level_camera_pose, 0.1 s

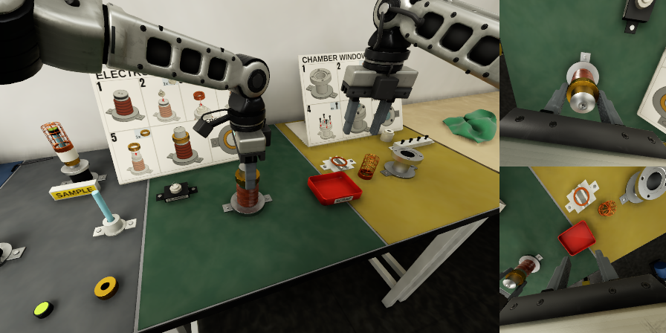R 240 211 422, 0 100 0, 100 0 -8, 46. L -5 302 374, 0 100 0, -20 0 98, 53. Base. Head 5 37. Camera 394, 0 60 80, 100 0 0
R560553356500600500600500492046 L499575343500600500480500598053 B500500500 E500500

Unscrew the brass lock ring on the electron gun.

L499575343500600500480500598042 E499499
